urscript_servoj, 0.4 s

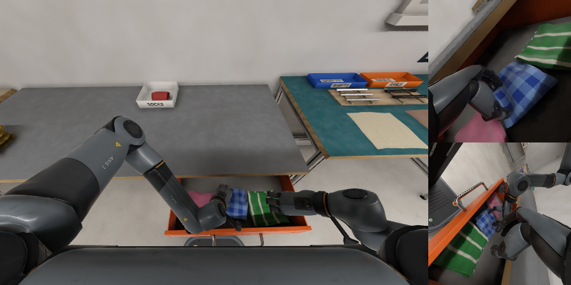R joints 71 124 -139 144 -30 11 27, 268 -236 833, 37 0 -93, 0 100 0, 32, tips 17 22 123, 26 71 124, 6 71 124, -15 71 121. L joints 74 20 -131 115 4 -71 132, 318 -50 684, 2 0 -100, -93 37 -2, 56, tips 17 -11 124, 27 -83 125, 6 -83 124, -16 -84 121. Torso joints 626. Base. Head 0 52. Camera 125 0 1374, 62 0 -79, 0 -100 0
servoj([1.2307, 2.1614, -2.4347, 2.5097, -0.5181, 0.1961, 0.4640]) # right
rq_move(170) # right
set_thumb([0.017, 0.022, 0.123]) # right
set_index([0.026, 0.071, 0.124]) # right
set_middle([0.006, 0.071, 0.124]) # right
set_ring([-0.015, 0.071, 0.121]) # right
servoj([1.2963, 0.3560, -2.2877, 2.0112, 0.0672, -1.2345, 2.3116]) # left
rq_move(107) # left
set_thumb([0.017, -0.011, 0.124]) # left
set_index([0.027, -0.083, 0.125]) # left
set_middle([0.006, -0.083, 0.124]) # left
set_ring([-0.016, -0.084, 0.121]) # left
set_torso([0.626])
set_base([0.000, 0.000, 0.0000])
set_head([-0.0016, 0.9079])

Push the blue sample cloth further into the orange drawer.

servoj([1.2297, 2.1620, -2.4333, 2.5099, -0.5190, 0.1966, 0.4651]) # right
set_thumb([0.017, 0.023, 0.123]) # right
set_index([0.026, 0.071, 0.125]) # right
set_middle([0.006, 0.071, 0.125]) # right
set_ring([-0.014, 0.071, 0.121]) # right
servoj([1.2744, 0.3458, -2.2882, 2.0104, 0.0669, -1.2734, 2.3260]) # left
rq_move(0) # left
set_thumb([0.018, 0.015, 0.121]) # left
set_index([0.028, -0.097, 0.125]) # left
set_middle([0.006, -0.098, 0.125]) # left
set_ring([-0.017, -0.098, 0.121]) # left
set_head([-0.0002, 0.9077])
